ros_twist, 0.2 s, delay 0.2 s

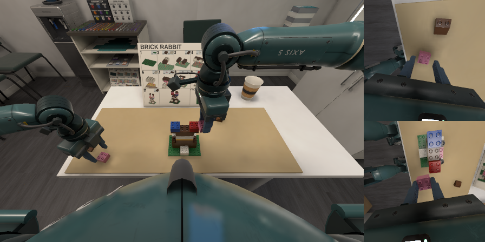R 354 -68 917, 0 -1 -100, 99 14 0, 31. L 329 300 786, 0 0 -100, 96 -28 0, 46. Base. Head 0 49. Camera 107 0 1214, 66 0 -75, 0 -100 0

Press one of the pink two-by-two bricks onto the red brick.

right_twist: {linear: {x: 0.031, y: 0.021, z: -0.042}, angular: {x: 0.02, y: 0.03, z: -0.11}}
right_gripper: {position: 0.001}
left_twist: {linear: {x: 0.000, y: 0.000, z: 0.000}, angular: {x: 0.00, y: 0.00, z: 0.00}}
left_gripper: {position: 0.046}
cmd_vel: {linear: {x: 0.000, y: 0.000}, angular: {z: 0.00}}
head: {pan: 0.00, tilt: 0.00}
